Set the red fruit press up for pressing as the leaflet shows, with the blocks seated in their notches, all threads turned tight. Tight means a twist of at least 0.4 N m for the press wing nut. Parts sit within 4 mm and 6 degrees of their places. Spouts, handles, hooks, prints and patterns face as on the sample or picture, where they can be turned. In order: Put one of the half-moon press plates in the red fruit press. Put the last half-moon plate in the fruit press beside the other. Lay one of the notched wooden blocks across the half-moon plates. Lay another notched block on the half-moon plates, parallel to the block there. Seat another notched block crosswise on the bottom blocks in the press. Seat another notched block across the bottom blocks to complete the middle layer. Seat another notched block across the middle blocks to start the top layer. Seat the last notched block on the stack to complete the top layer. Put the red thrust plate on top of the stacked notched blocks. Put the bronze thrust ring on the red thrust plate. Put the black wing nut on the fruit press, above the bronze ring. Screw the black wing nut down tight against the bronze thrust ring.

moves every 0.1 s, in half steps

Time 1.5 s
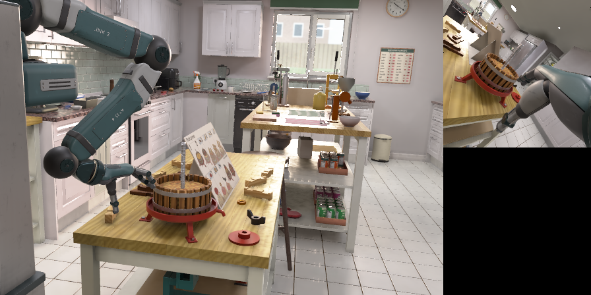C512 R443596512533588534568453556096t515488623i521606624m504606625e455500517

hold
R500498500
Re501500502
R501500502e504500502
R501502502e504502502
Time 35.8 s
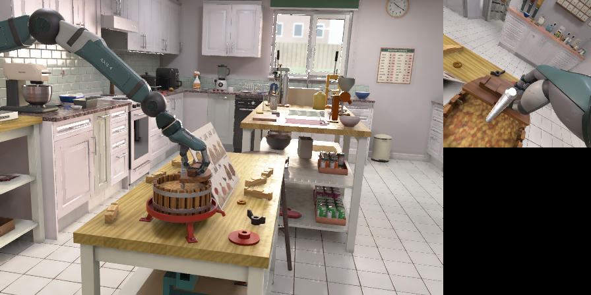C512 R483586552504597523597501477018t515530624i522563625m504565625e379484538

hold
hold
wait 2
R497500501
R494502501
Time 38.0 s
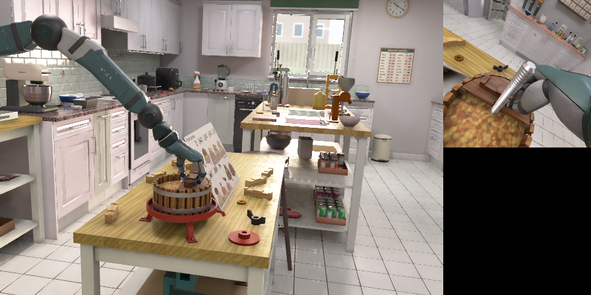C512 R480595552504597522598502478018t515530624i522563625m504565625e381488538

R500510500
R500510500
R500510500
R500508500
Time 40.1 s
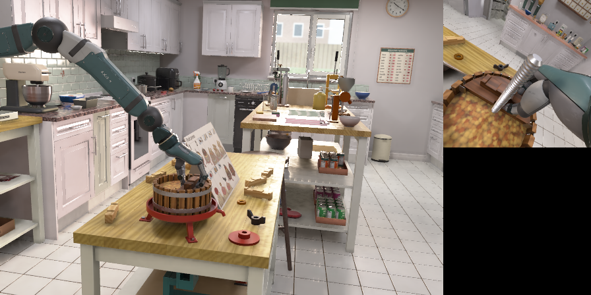C512 R480596552504597522598501478035t515522624i521572625m504573624e381490538

hold
hold
Rm500502501
R500500500
R500496500m500501501
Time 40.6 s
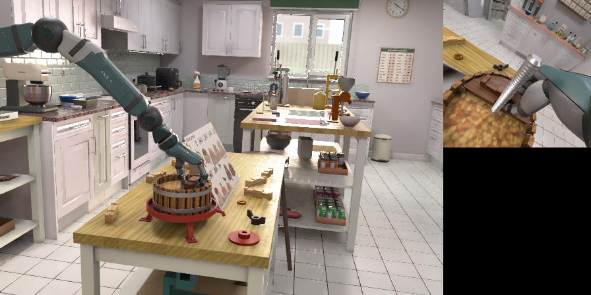C512 R480596552504597522598501478036t515522624i521572625m504575625e381490538

R499490497
R499478494m500498500
R498466489500502500500m500496500
R497452486
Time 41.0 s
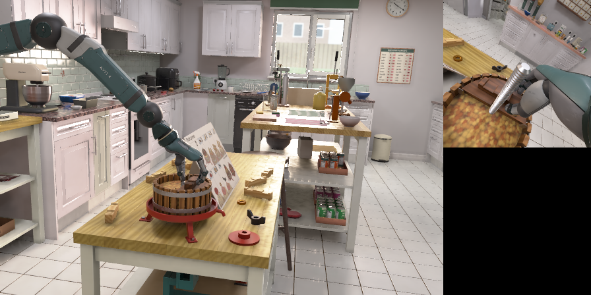C512 R480592551504597522597501477036t515522624i521572625m504574626e380486537

R497436486500502500500
R498420489500502500500
R497408491
R497398493
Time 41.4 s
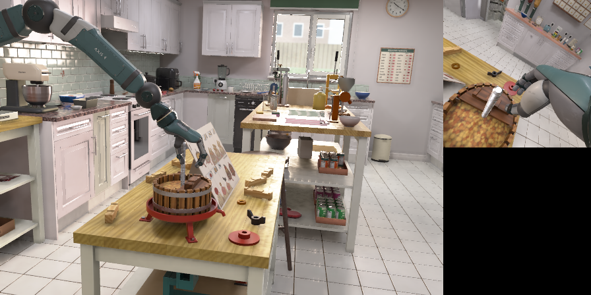C512 R479579548504597522597501476035t515522624i521572625m504572626e376475536

R497398498
R493402503
R487416508
R476442517499496502500
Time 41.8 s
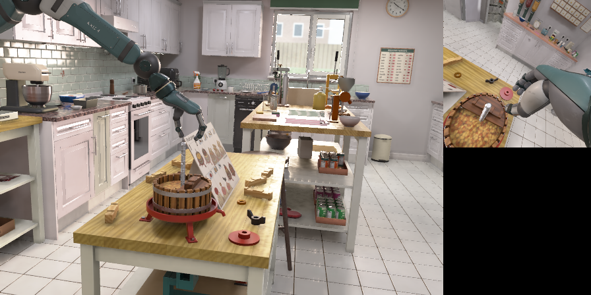C512 R478558548505597522597501476035t515522624i521572625m504572626e369463536

R459472528499494502500
R445500537499492502500
R435524545498490499500
R426544551498488499500
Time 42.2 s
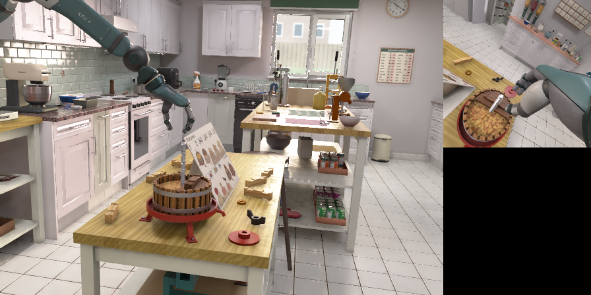C512 R467554555503598522598501482035t515522624i521572625m504572626e363456538

R421554555497486501500
R418556555497486501500
R418556555499486502500
R418554555499486502500
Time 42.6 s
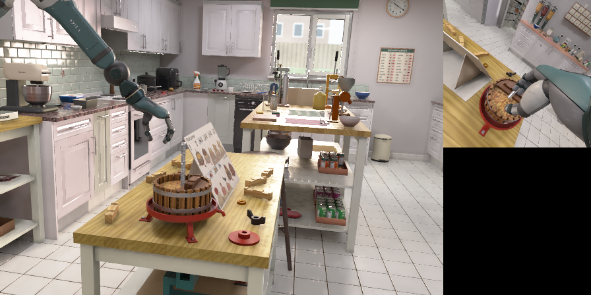C512 R450566566501598520600500492035t515522624i521572625m504572626e359453543

R420554556497484501500
R420556556497482501500
R418556555497482501500
R418556555500482500500
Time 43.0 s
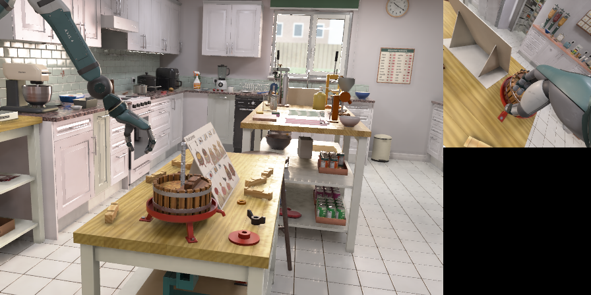C512 R435576576499598519600500503035t515522624i521572625m504572626e358453549

R419556558500482500500
R419556558499482502500
R417556557497480501500
R417556557498478499500
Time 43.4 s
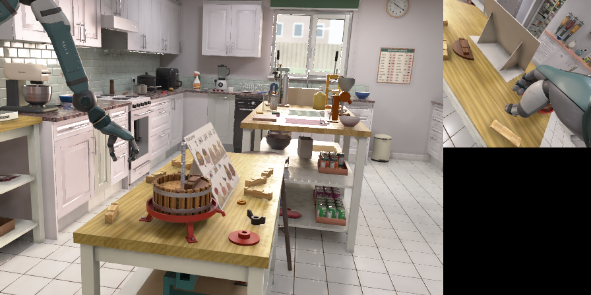C512 R418588587497598517599500516035t515522624i521572625m504572626e359457558

R418554555498478499500
R421552555500480500500
R428548552500480500500
R438542545500482500500
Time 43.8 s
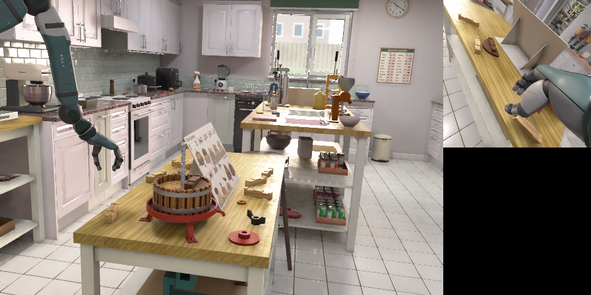C512 R399601599495599515594500533035t515522624i521572625m504572626e359464568

R450532534500486500500
R465522522500490500500
R478514514500494500500
R490506508
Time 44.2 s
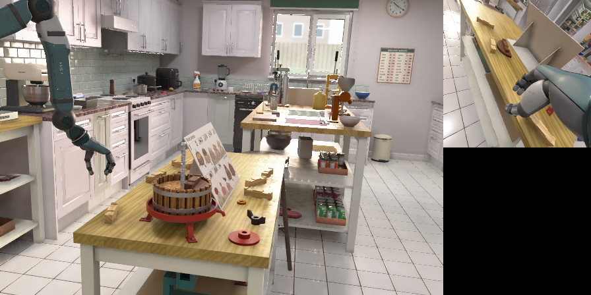C512 R391606604494599514592500540035t515522624i521572625m504572626e358468574

hold
hold
hold
hold
B501500499
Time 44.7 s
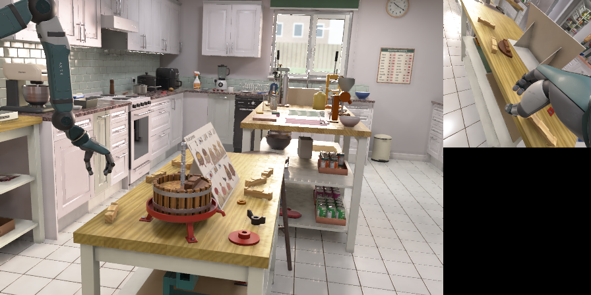C512 R391606605494599515591500540035t515522624i521572625m504572626e358468574

B505500497
B511500492
B518500487
B525500481
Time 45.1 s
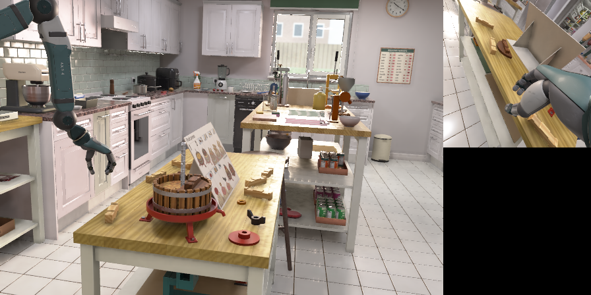C512 R392606608494599515593500538035t515522624i521572625m504572626e358468577

B532499477
B538499472
B544499470
B549499466
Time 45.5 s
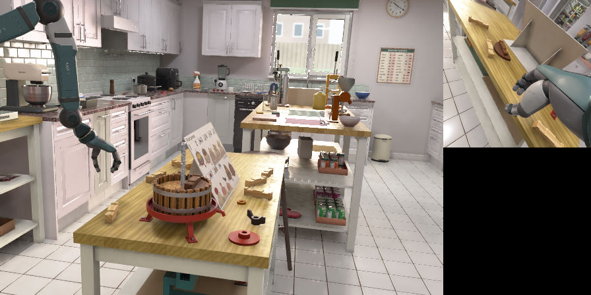C512 R395606616496599515595500530035t515522624i521572625m504572626e359468588

B554498461
B558498457
B563497455
B567497452
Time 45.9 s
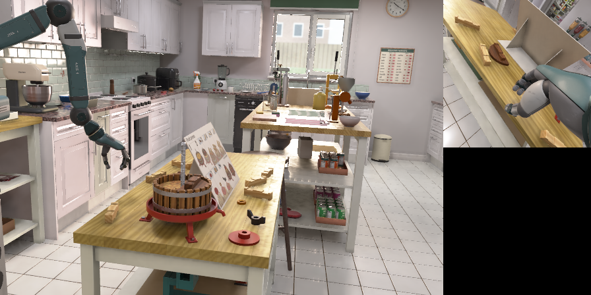C512 R402606628498599516599500517035t515522624i521572625m504572626e362468604

B569497450
B571497450
R501500496 B573496447
B574496446
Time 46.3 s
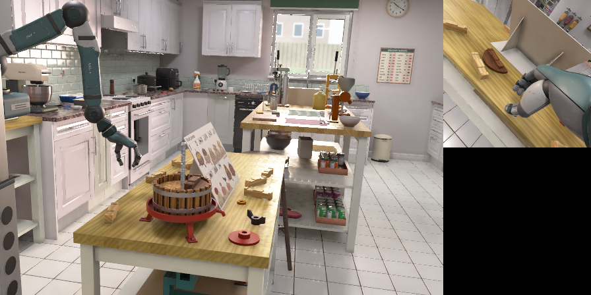C512 R410606640500599516600500504035t515522624i521572625m504572626e368468624

B574496447
B575496448
B574496448
B572496449
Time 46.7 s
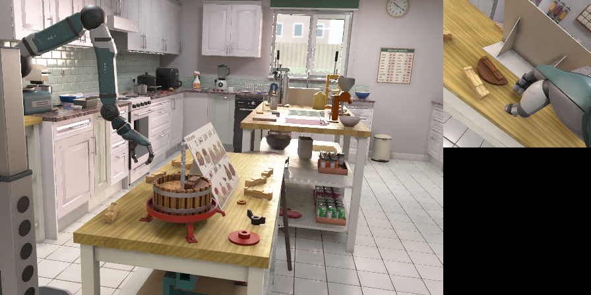C512 R423606654503599515599500486035t515522624i521572625m504572626e378468643

B569497451
R500500498 B567497453
B564497455
B560497456
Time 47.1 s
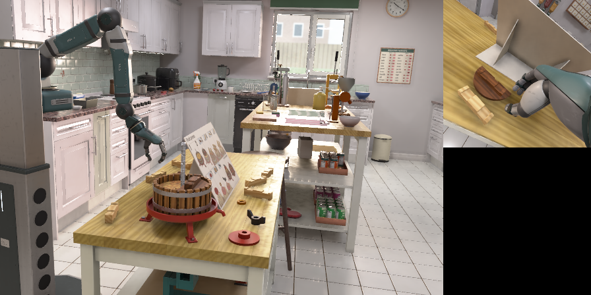C512 R436606663505599515596500472035t515522624i521572625m504572626e389468659

B556497460
B551498465
B546498469
R500500500 B540498472
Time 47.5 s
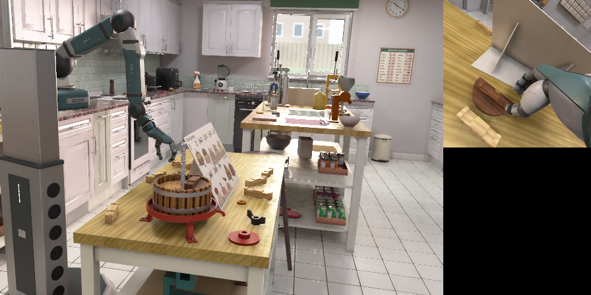C512 R446606668506599514592500462035t515522624i521572625m504572626e400468670

R500500500 B533499476
B527499483
B520499487
B514499490
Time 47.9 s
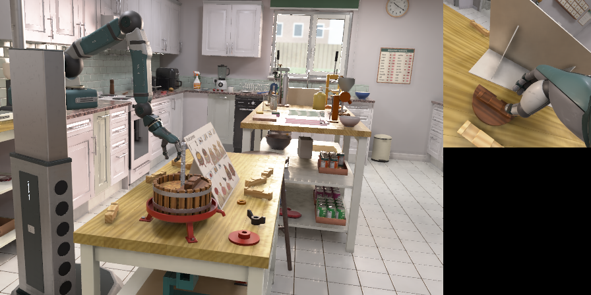C512 R451606671507599514590500457035t515522624i521572625m504572626e406468676

B507499495
hold
hold
hold
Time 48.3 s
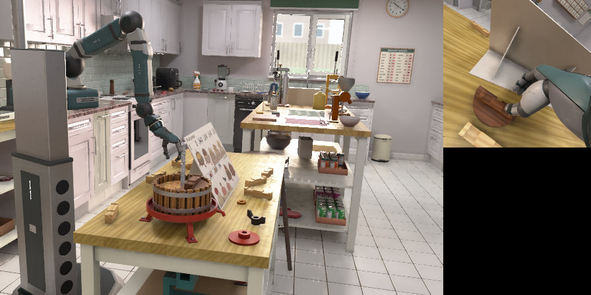C512 R451606672507599514590500457035t515522624i521572625m504572626e407468677

R501500502
hold
hold
hold
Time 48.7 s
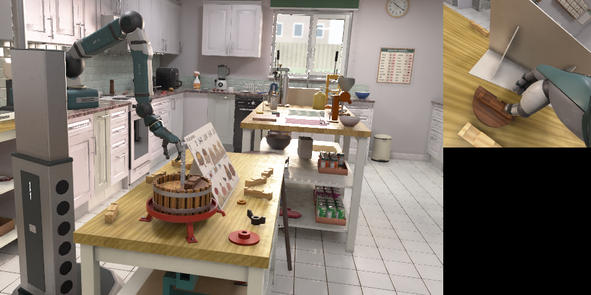C512 R451606671507599514590500457035t515522624i521572625m504572626e407468677

hold
B500500500
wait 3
R499512498t500497500i501504500m500504500
R497528497
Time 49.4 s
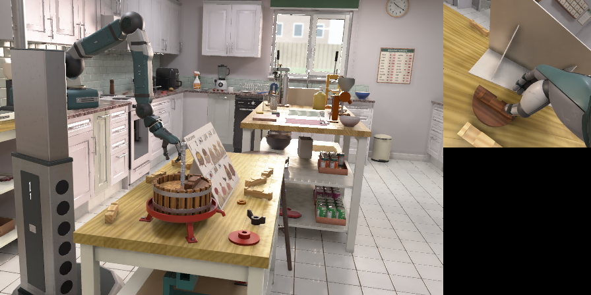C512 R451608671507599514590500456038t515521624i521574625m504573626e407469676

R497550495t500497500
R496566493i500501500
R497570495500500500500
R497562497
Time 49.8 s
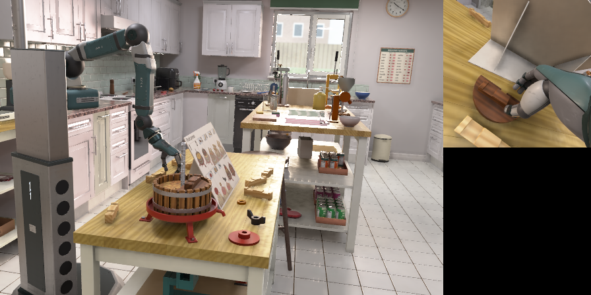C512 R451621670507599514590500456042t515519624i521576625m504575626e413480674

R499546498500500500500
R499532498
R500520500
R500512500
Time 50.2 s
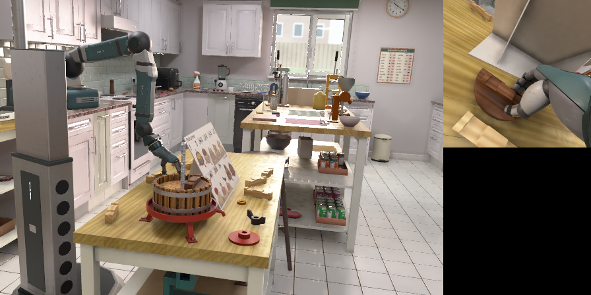C512 R451628670507599514590500456041t515519624i521576625m504575626e415488673

hold
hold
Rm500501500
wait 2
R498498501t500512500i500488500m500488500
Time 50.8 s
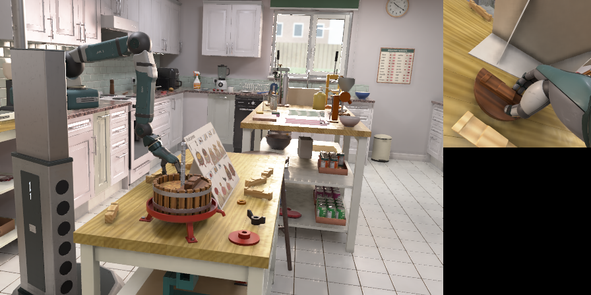C512 R451628670507599513590500456041t515519624i521575625m504575625e415488673

R498494501m500489500
Rt500512500i500488500m500488500
R500496500t501509498i499493498m500497499
Rt502522492i499487495m500494497
